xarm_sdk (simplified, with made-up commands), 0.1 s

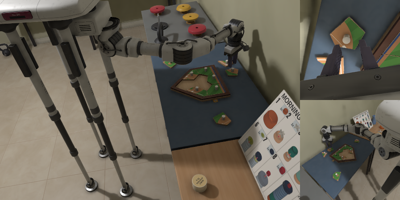R 839 200 71, -1 0 -100, -59 -81 0, 34. Base. Camera 717 -1081 929, -22 73 -65, 97 18 -14
arm.set_servo_cartesian([839.2, 200.2, 70.6, 179.8, 0.5, -36.3])
arm.set_gripper_position(265)
base.move(0.0, 0.0, 0.0)

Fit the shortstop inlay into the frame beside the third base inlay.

arm.set_servo_cartesian([846.2, 206.0, 66.6, 180.2, 0.3, -35.8])
base.move(-0.3, 0.0, 0.0)
